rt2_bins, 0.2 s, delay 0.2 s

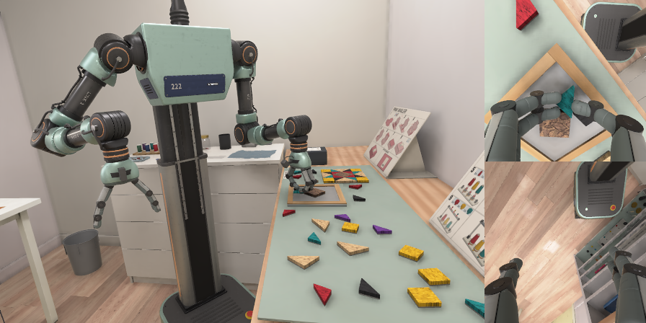R 285 -317 111, 0 0 -100, 0 100 0, 126, tips 0 -75 146, 12 74 147, -12 74 147. L 353 250 39, 0 0 -100, -100 0 0, 14, tips 0 17 130, 12 -13 131, -12 -14 131. Base. Camera 1026 -420 390, -82 53 -24, 56 83 -8

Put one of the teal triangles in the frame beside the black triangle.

0 128 128 128 128 128 128 0 128 128 128 128 128 128 128 128 128 128 128 123 128 128 128 255 128 128 128 128 128 128 128 128 128 128 128 128
